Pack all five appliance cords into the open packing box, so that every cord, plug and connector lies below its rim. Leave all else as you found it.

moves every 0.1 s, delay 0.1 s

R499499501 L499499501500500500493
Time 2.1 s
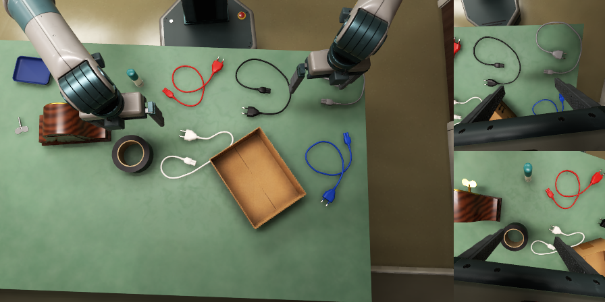C582 R439682292500600500600500508128e394631363 L562686319500600500600500508128e599634394

L496501504500496500500
L491503510500490500487
L482507518500480500500
L473511527500471500484
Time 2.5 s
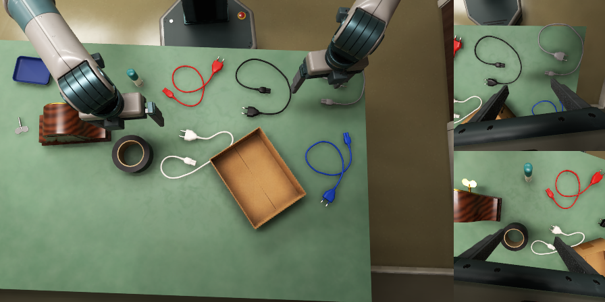C582 R439682292500600500600500508128e394631363 L560687321500600500599500516108e600633395

L466514534500462500500e501488512
L461516538500457500485e498484514
L459518540500455500500e495482514
L458518541500454500485e492481512
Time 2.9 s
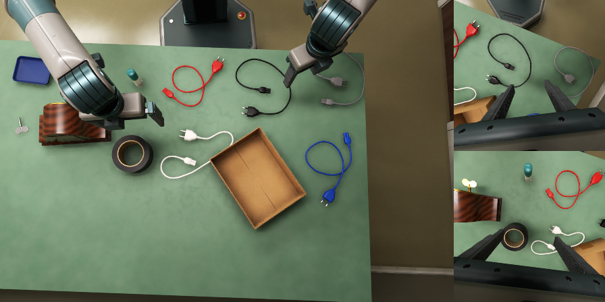C582 R439682292500600500600500508128e394631363 L549692331501600500584500555077e600629400

L458518542500453501500e490480511
L459518542500452501485e487478510
L459518542500452501500e488484506
L459518541500453501485e487487502
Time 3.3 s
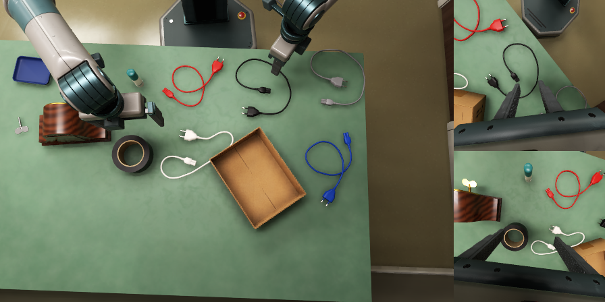C582 R439682292500600500600500508128e394631363 L537698343501600499547500588047e597622404

L462518538500453501500e485487501
L468517532500453501500e487491498
L474522526500461501500e491498493
L478530522e493505487
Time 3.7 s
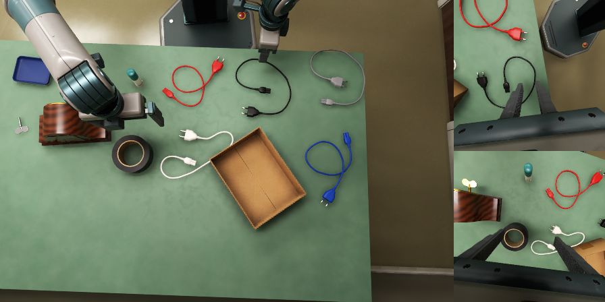C582 R439682292500600500600500508128e394631363 L526704354501600499500501600032e593618404

L483535517501488501500e494508484
L489535512
L494526507
hold
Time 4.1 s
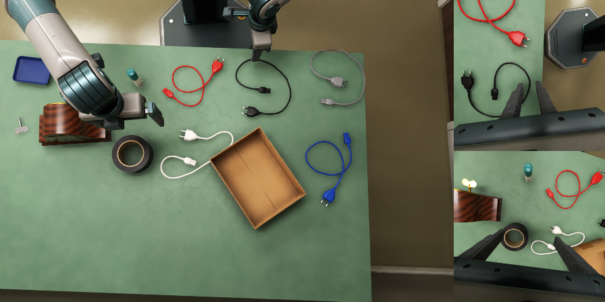C582 R439682292500600500600500508128e394631363 L522714358501600500490500599032e591620400

R500499502 L499506502
hold
hold
hold
hold
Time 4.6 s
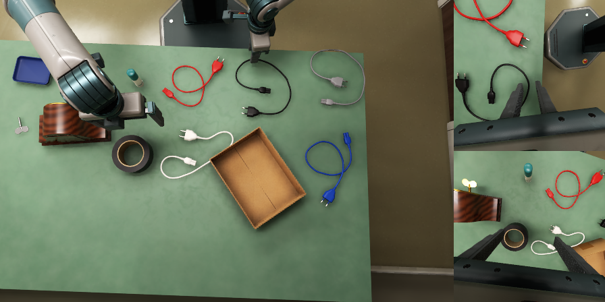C582 R439682293500600500600500508128e394631363 L522716358500600500490500599032e591621399

hold
hold
L500498502
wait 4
L499501500
L499503500
L499505500500501500500
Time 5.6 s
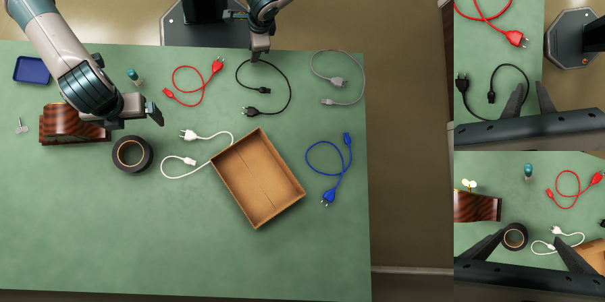C582 R439682293500600500600500508128e394631363 L522716358500600500490500599032e591621399

L500507500
L500507500499502500500
L500507500
L499507500
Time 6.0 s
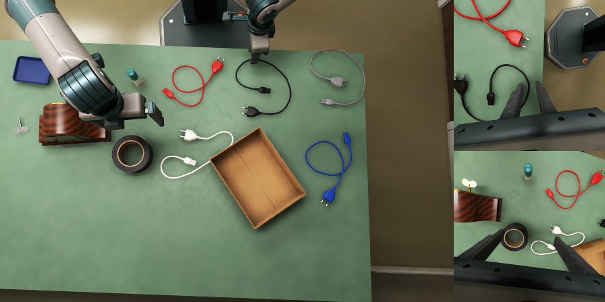C582 R439682292500600500600500508128e394631363 L522718358500600500491500600032e591622398

L499507500500501500500
L500508500
L500508501
L500508501
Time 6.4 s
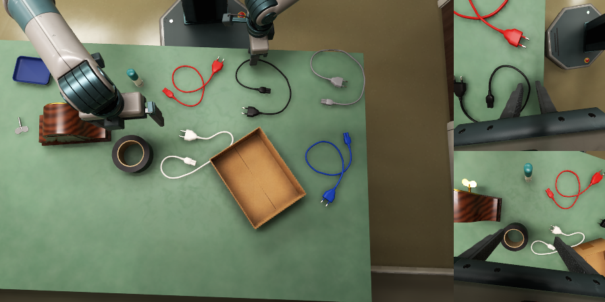C582 R439682293500600500600500508128e394631363 L522721358500600500492500600032e591623397

L500507501
L500507501
L500507501
L500508501
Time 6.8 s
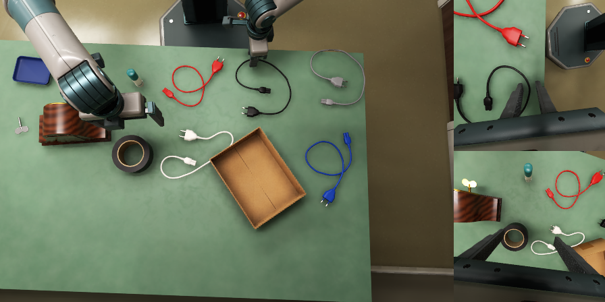C582 R439682293500600500600500508128e394631363 L522723358500600500492500600032e591624396

L500499501
hold
hold
hold
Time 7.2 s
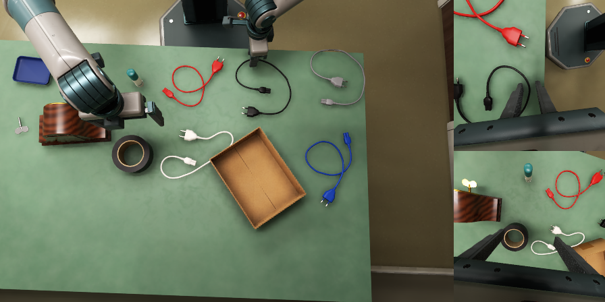C582 R439682292500600500600500508128e394631363 L522723358500600500492500600032e591624396

hold
hold
L500499500500500500468
hold
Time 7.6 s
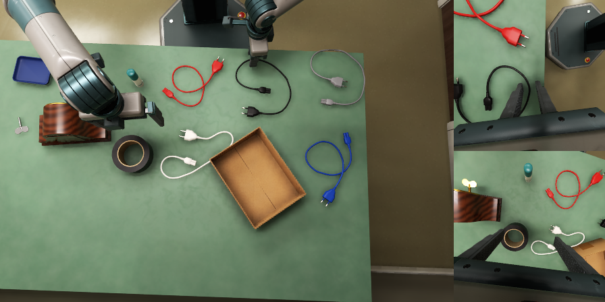C582 R439682293500600500600500508128e394631363 L522723358500600500492500600031e591624396

hold
hold
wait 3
R500498501 L500497501
R500494501e503497498 L500493501e499495498
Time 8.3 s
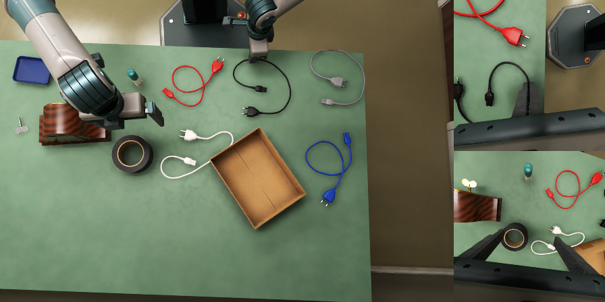C582 R439682293500600500600500508128e394631363 L522722358500600500492500600004e591624396

R500487501e503490498 L500487501e499489498
R500479502e502482498 L500480501e499480498
R499472502e503476498 L499473501e499475498
R499466502e504473498 L499466501e500471500
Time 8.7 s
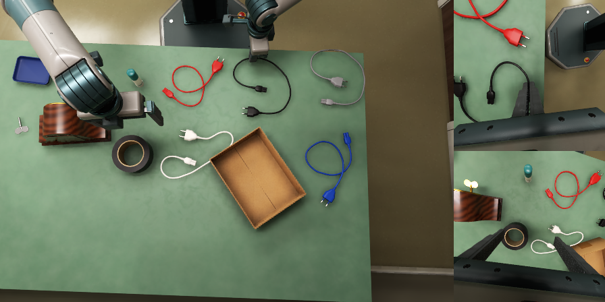C582 R439678292500600500600500508128e394626363 L522719358500600500492500600004e591619396

R499464501e505472498 L499464501e500471500
R500466501e505472498 L500465501e500471500
R500468501e504473498 L500468501e500472499
R500471501e503474498 L500471501e500473498
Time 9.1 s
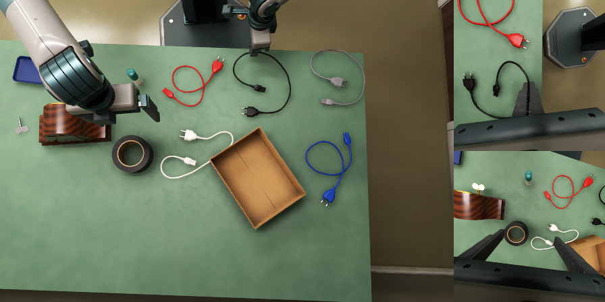C582 R439668293500600500600500508128e395617363 L522708358500600500492500600004e591610397

R500471501e503474498 L500471501e500473498
R500472501e502474497 L500472501e500473497
R500469501e503473498 L500469501e500472498
R499469502e503473498 L500469501e500472498
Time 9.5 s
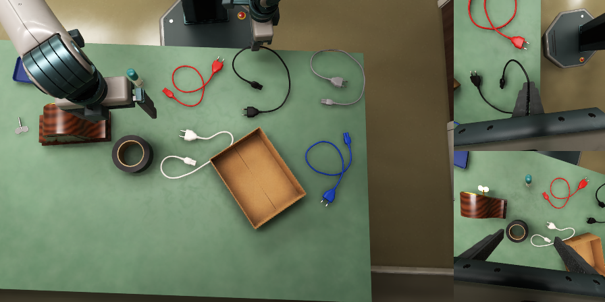C582 R439659292500600500600500508128e395608363 L522699358500600500492500600004e592601397

R499470502e503473498 L500470501e499473498
R499472502e502474498 L499471501e499473498
R500471501e503474497 L499471501e499473498
R500471501e503474497 L499471501e499473497
